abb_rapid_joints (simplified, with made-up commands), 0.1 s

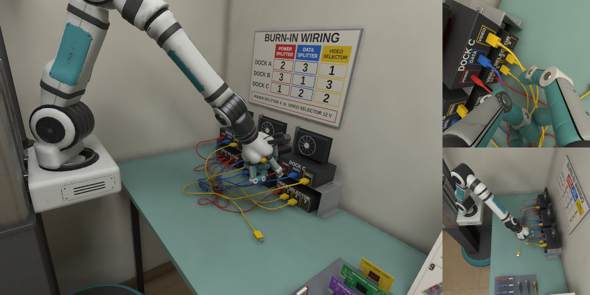R joints 34 16 122 -116 -11 -65, 572 -291 961, 59 -19 -78, -67 42 -61, 39, tips 0 28 99, 19 -6 147, 16 22 108, -16 22 108, -19 -6 147. Torso joints 633. Base. Camera 16 -758 1305, 56 75 -36, 81 -58 6
MoveAbsJ [33.8,15.8,121.7,-116.0,-10.9,-64.6], v10, fine, tool0;
g_MoveTo 39.0;
Set_thumb [0.0,28.4,99.5];
Set_index [19.1,-6.2,146.6];
Set_middle [15.8,22.1,108.2];
Set_ring [-15.7,22.0,108.1];
Set_little [-19.2,-6.3,146.5];
Set_torso [633.0];
Set_base [0.0,0.0,0.0];

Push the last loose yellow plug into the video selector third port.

MoveAbsJ [32.6,14.3,125.3,-102.7,-4.0,-68.6], v600, fine, tool0;
g_MoveTo 38.4;
Set_thumb [0.0,27.8,99.8];
Set_index [19.0,-6.2,146.6];
Set_middle [15.7,22.1,108.2];
Set_ring [-16.0,21.6,108.2];
Set_little [-19.1,-6.3,146.5];
Set_base [0.2,0.0,0.0];
